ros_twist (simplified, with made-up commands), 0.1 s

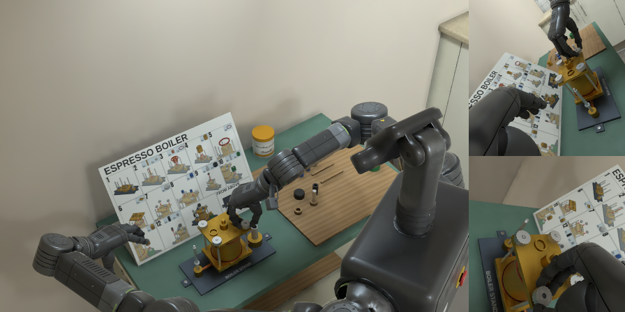R 442 -86 156, -2 1 -100, 92 39 -1, 16, tips 14 31 124, 24 63 125, 5 62 125, -10 43 56, -22 42 51. L 596 194 209, -4 -28 -96, 10 95 -28, 96, tips 15 12 123, 21 -106 124, 4 -106 125, -13 -107 122, -28 -104 102. Base. Camera -147 727 1281, 45 -60 -66, -83 -56 -6

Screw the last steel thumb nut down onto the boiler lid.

right_twist: {linear: {x: 0.002, y: 0.007, z: -0.001}, angular: {x: -0.01, y: -0.02, z: -1.94}}
right_gripper: {position: 0.001}
right_thumb: {thumb_x: 0.000, thumb_y: 0.000, thumb_z: 0.000}
right_index: {index_x: 0.000, index_y: 0.000, index_z: 0.000}
right_middle: {middle_x: 0.000, middle_y: 0.000, middle_z: 0.000}
right_ring: {ring_x: 0.000, ring_y: 0.000, ring_z: 0.000}
right_little: {little_x: 0.000, little_y: 0.000, little_z: 0.000}
left_twist: {linear: {x: 0.000, y: 0.000, z: 0.000}, angular: {x: 0.00, y: 0.00, z: 0.00}}
left_gripper: {position: 0.096}
left_thumb: {thumb_x: 0.000, thumb_y: 0.000, thumb_z: 0.000}
left_index: {index_x: 0.000, index_y: 0.000, index_z: 0.000}
left_middle: {middle_x: 0.000, middle_y: 0.000, middle_z: 0.000}
left_ring: {ring_x: 0.000, ring_y: 0.000, ring_z: 0.000}
left_little: {little_x: 0.000, little_y: 0.000, little_z: 0.000}
cmd_vel: {linear: {x: 0.000, y: 0.000}, angular: {z: 0.00}}
